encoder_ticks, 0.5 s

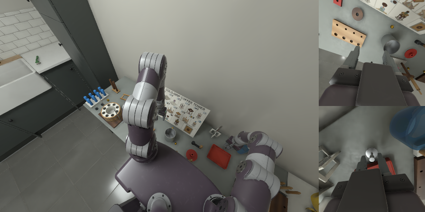R joints 6 94 -7 64 0 30 8, 541 -236 43, -1 0 -100, -23 -97 0, 34. L joints 24 19 38 114 0 9 -9, 320 305 246, 1 1 -100, 26 -97 0, 70. Torso joints 879. Base. Head 39 54. Camera 0 46 965, 45 36 -81, 63 -78 0
2112,3115,1970,2771,2045,2387,2135,34,2324,2262,2475,3349,2043,2147,1949,70,879,0,0,2048,2489,2668

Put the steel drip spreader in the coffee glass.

2113,3113,1971,2771,2045,2388,2135,0,2324,2262,2475,3349,2042,2147,1950,70,879,0,0,2048,2487,2668
